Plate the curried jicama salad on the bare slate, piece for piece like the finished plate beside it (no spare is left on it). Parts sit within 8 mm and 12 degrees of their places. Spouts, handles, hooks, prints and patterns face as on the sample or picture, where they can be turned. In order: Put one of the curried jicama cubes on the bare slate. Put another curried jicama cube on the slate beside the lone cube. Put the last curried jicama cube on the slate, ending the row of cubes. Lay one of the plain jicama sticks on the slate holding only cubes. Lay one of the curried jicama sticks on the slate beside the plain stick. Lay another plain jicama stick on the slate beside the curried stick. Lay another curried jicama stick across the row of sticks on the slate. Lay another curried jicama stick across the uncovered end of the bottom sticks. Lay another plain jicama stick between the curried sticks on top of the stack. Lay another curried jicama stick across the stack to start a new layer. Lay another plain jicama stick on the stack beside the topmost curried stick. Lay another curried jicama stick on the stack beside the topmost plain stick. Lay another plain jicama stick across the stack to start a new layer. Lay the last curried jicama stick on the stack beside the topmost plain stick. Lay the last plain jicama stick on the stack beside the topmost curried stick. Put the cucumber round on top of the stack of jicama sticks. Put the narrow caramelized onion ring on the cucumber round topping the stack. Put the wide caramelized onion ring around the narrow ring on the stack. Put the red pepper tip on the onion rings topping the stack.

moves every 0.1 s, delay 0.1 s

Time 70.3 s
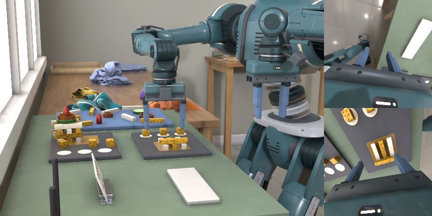C511 R496579564500600500600500504088e483522641 L562559507500600500402500479050e633509481

R461496532501517500500
R461498532501517500500
R461499531500517500500
R461499531500517500500
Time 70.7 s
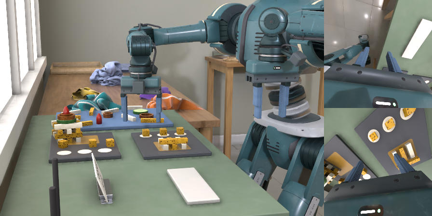C511 R479578578500600500598500478088e481521655 L562559507500600500402500479050e633509481

R461498532500517500500
R461498532500517500500
R461498532500517500500
R461498532501517500500
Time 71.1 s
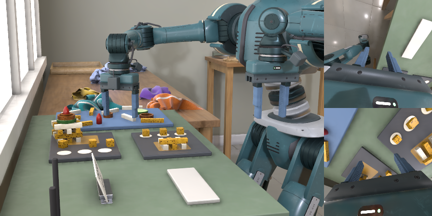C511 R463577592500600499589499454088e481520666 L562559507500600500402500479050e633509481

R461498532501517500500
R461499531500516501500
R461500531500517501500
R463502530500517500500
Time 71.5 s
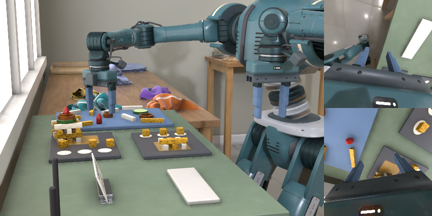C511 R446576606500600500575500433088e482520672 L562559507500600500402500479050e633509481

R466505528500517500500e500497503
R473508522500515500500
R483509514500512501500
R491509507501509501500
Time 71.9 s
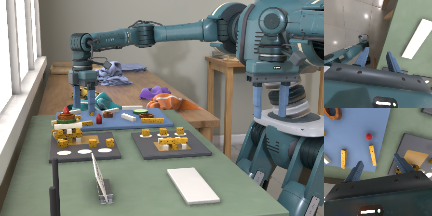C511 R433579616501600499557499418088e483520673 L562559507500600500402500479050e633509481

R496506503
R499503500500501500500
hold
hold
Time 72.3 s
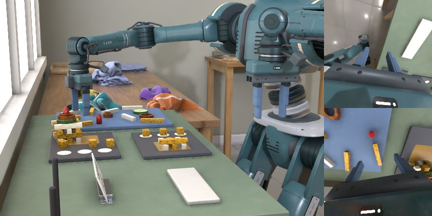C511 R431581618500600500552500414088e482520673 L562559507500600500402500479050e633509481

hold
hold
R499509500500500500460
R498517500500500500460
R499521500500500500460
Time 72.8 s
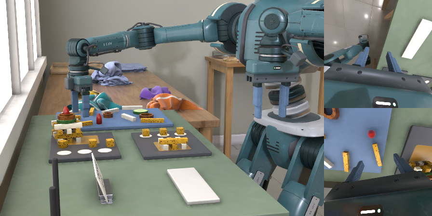C511 R431584618500600500552500414076e483522672 L562559507500600500402500479050e633509481

R500520500500500500460
R500515500500500500460
R500508500500500500467
R500503500
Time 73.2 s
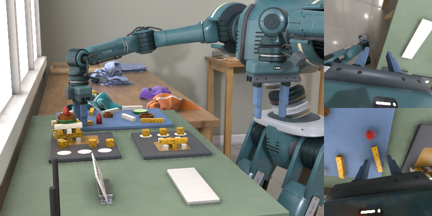C511 R431591618500600500552500414040e483525671 L562559507500600500402500479050e633509481

hold
hold
hold
R499487500
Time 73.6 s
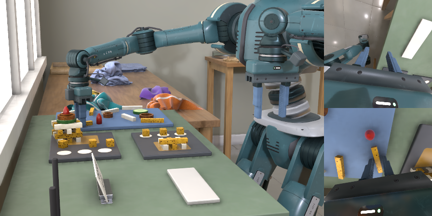C511 R431591618500600500552500414025e483525671 L562559507500600500402500479050e633509481

R500476500
R501475500
R502482501
R502490502
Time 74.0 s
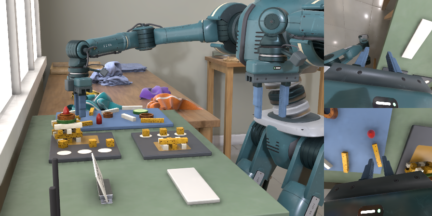C511 R431582618500600500552500414025e483521673 L562559507500600500402500479050e633509481

R502496501
hold
hold
hold
R498504499
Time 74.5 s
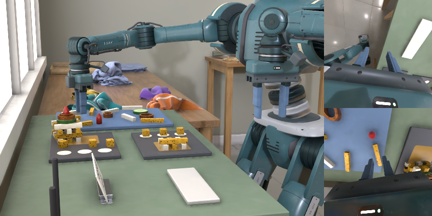C511 R432581618500600500552500414025e483521673 L562559507500600500402500479050e633509481

R497508498
R497513499
R499515499
R500516500
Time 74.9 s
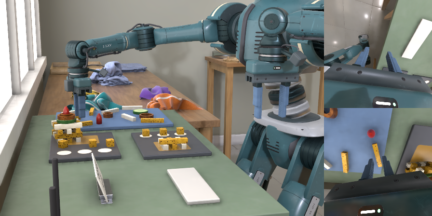C511 R431585617500600500552500414025e483523672 L562559507500600500402500479050e633509481

R500515500
R500512500
R500508500
hold
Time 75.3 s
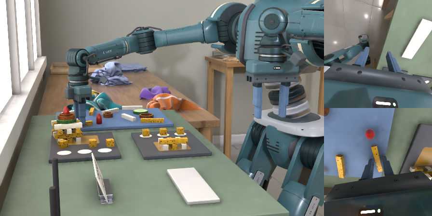C511 R431591617500600500552500414025e483525671 L562559507500600500402500479050e633509481

R500501500
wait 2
R500500500500501500497
R500500500500501500496
hold
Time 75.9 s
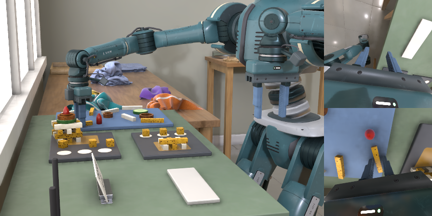C511 R431591617500600500551500414022e483525671 L562559507500600500402500479050e633509481

R500499500500500500497
hold
R500500500500500500497
hold
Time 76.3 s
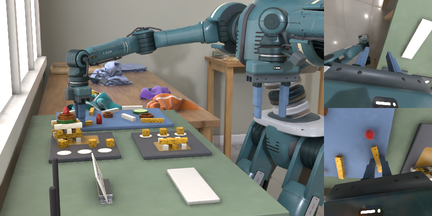C511 R431591617500600500551500414016e483525671 L562559507500600500402500479050e633509481

R500500500500500500497
hold
R500500500500500500497
hold
hold
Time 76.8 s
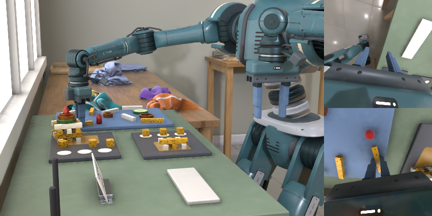C511 R431591618500600500551500414013e483525671 L562559507500600500402500479050e633509481

R500498500
R500487500
R500475500
R504470498500502500500
R510471494500503500500
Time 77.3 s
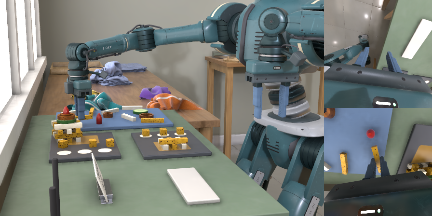C511 R431582617500600500550500413013e483521672 L562559507500600500402500479050e633509481

R522478485500504500500
R534486477501505499500
R540494473501505499500
R541498472500504500500
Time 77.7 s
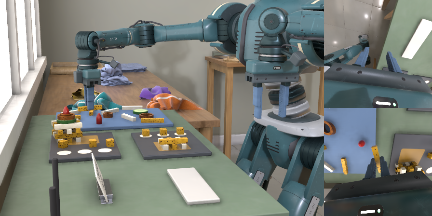C511 R444575608500600500544500410013e482519673 L562559507500600500402500479050e633509481

R542501473500504500500
R542502473500505499500
R542502472500505499500
R541501472500504499500e498501485
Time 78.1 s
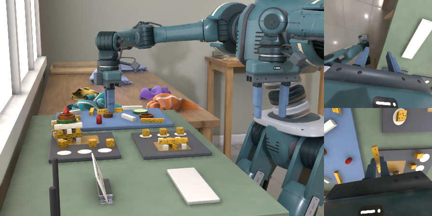C511 R462576596500600500538500407013e482520669 L562559507500600500402500479050e633509481

R541501473500504499500e498500482
R541501473500505499500e498500477
R542502473500505500500e499504476
R541502472500505500500e500505472
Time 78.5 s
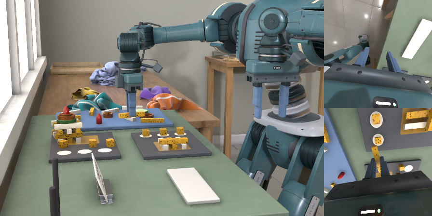C511 R480577585500600500531500405013e481521660 L562559507500600500402500479050e633509481

R541502472500505499500e501504470
R540504473500504499500
R538506475500504500500
R533508478500504500500
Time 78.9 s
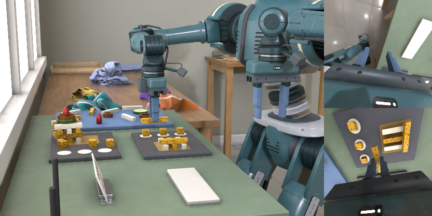C511 R497578573500600500525500403013e482523647 L562559507500600500402500479050e633509481

R524511484500504500500
R514511491500503500500
R505508496500502500500
R501504499
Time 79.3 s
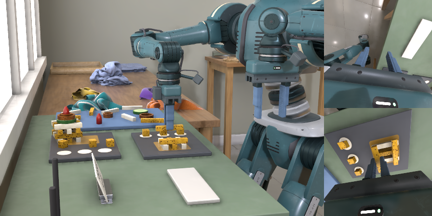C511 R504582568500600500521501402013e484526641 L562559507500600500402500479050e633509481

R500502500
hold
hold
hold
R500509500
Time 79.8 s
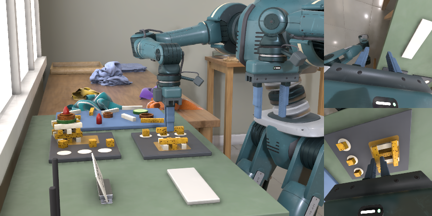C511 R504583568500600500520500402013e484526641 L562559507500600500402500479050e633509481

R500517501
R500515501
R500507501
hold
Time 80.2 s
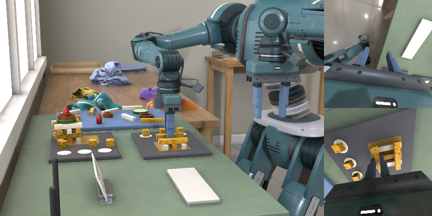C511 R504588568500600500520500402013e484529641 L562559507500600500402500479050e633509481

hold
R501501500500500499513
hold
R500501500
hold
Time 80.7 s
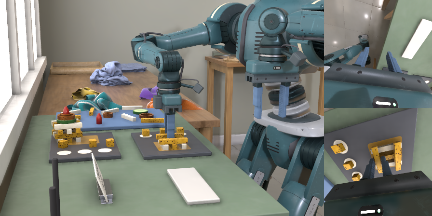C511 R504588568500600500520500402026e484529641 L562559507500600500402500479050e633509481

R500498500
R500494500
R500491500
R500491500
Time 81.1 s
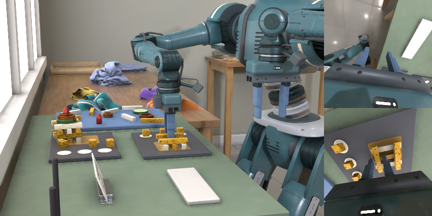C511 R504587568500600500520500402026e484528641 L562559507500600500402500479050e633509481

R500494500
hold
hold
hold
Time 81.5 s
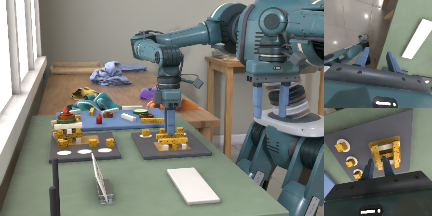C511 R504585568500600500520500402026e484527641 L562559507500600500402500479050e633509481

R497493506500498500540
R493486514500496500540
R487486527499495500540
R482491538500494500540
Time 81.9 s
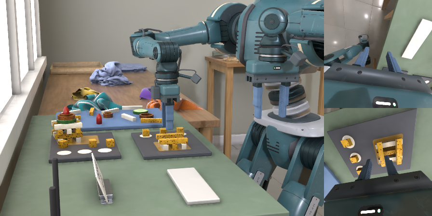C511 R501581574500600500525500403046e482525648 L562559507500600500402500479050e633509481

R478495545500494500540
R478498546500494500536
R477500548500494500500
R477501547500494500500
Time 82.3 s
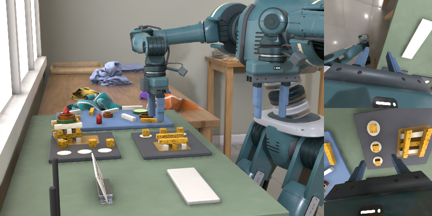C511 R491579594500600500534499406082e482523670 L562559507500600500402500479050e633509481

R477501547500494500500e511493549
R478501547501494501500e513491545
R477500547501494501500
R477501547500494500500
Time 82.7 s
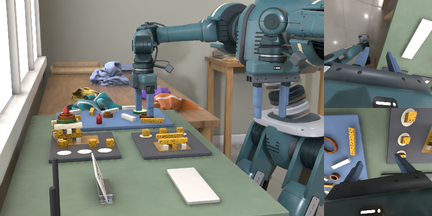C511 R482580615500600500542500409091e488520690 L562559507500600500402500479050e633509481

R477501547500494500500
R478503547500494500500
R479506542500494500500
R481508537500494500500
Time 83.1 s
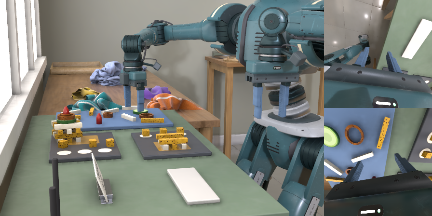C511 R472581635500600499550499414091e497519706 L562559507500600500402500479050e633509481

R487510526501495501500
R493511515501496501500
R497508506
R499504502500499500500
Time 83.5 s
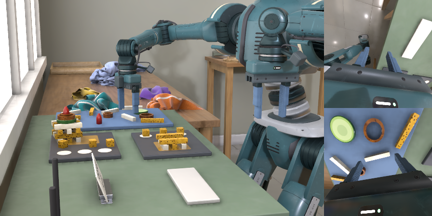C511 R468585643500600500555500417091e501519710 L562559507500600500402500479050e633509481

R500502500
hold
hold
hold
R499503499500499500500
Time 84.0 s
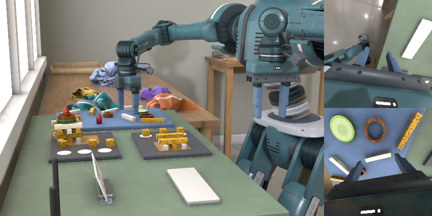C511 R468585643500600500556500417091e501519710 L562559507500600500402500479050e633509481

R498506498500498500500
R498510498
R499512499500499500500
R500510500
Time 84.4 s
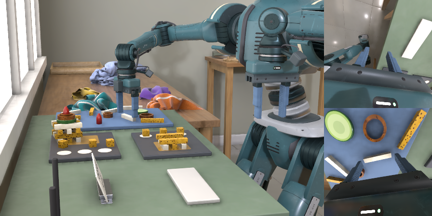C511 R468589642500600500557500418091e500520709 L562559507500600500402500479050e633509481

R500507500
hold
hold
hold
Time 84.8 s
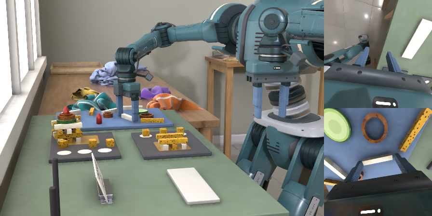C511 R468591642500600500558500418091e500521708 L562559507500600500402500479050e633509481

R500500500500500500497
hold
hold
R500500500500500500497
hold
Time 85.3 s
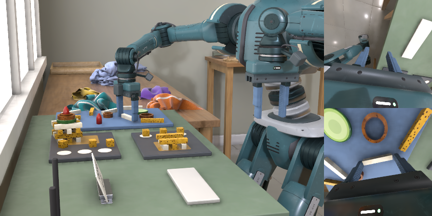C511 R468591642500600500558500418085e500521708 L562559507500600500402500479050e633509481

R500500500500500500497
hold
R500500500500500500497
hold
